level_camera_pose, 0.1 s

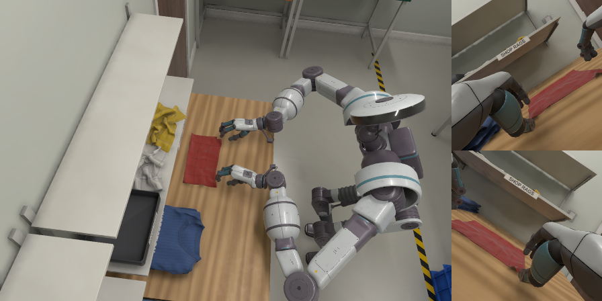R 98 1360 1071, -61 79 1, -79 -61 1, 37, tips 21 29 153, 30 87 155, 6 86 154. L 89 1359 812, -58 81 13, 78 59 -18, 37, tips 21 -29 153, 30 -87 155, 6 -87 154. Base. Camera 2194, 5 81 58, 100 -7 0
R525840518439579501421439501037t500500500i500500500m500500500 L522840453442581513578559482037t500500500i500500500m500500500 B500500500

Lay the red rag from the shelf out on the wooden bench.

R525839518439579500421439500038i500501500m500501500 L522839453444581514579558480038
